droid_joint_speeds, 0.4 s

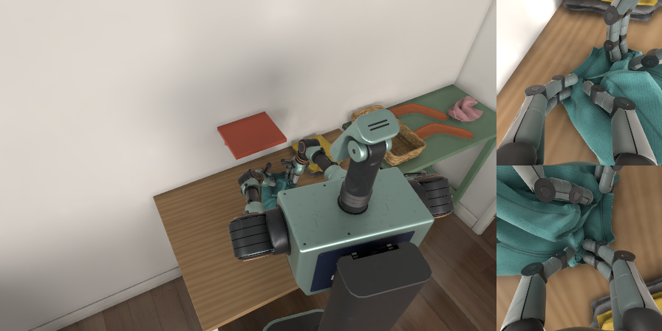R joints 40 -11 41 7 -72 12, 635 -70 21, 14 26 -95, 98 -15 10, 11, tips 0 -15 145, 12 13 147, -12 13 147. L joints 29 -10 48 31 -45 14, 668 14 21, 51 -53 -68, -82 -54 -20, 11, tips 0 13 146, 12 -10 146, -12 -19 147. Torso joints 771. Base. Camera -384 332 1297, 66 -14 -74, -24 -97 -3

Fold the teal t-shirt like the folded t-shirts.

[0.01, 0.00, -0.02, 0.00, 0.01, 0.00, 1.00, 0.000, 0.014, -0.001, 0.000, -0.014, 0.000, 0.000, -0.015, 0.000, 0.02, 0.00, -0.04, 0.01, 0.02, -0.01, 0.99, 0.000, -0.013, 0.000, 0.000, 0.013, 0.000, 0.000, -0.003, 0.002, 0.000, 0.000, 0.000, 0.000]
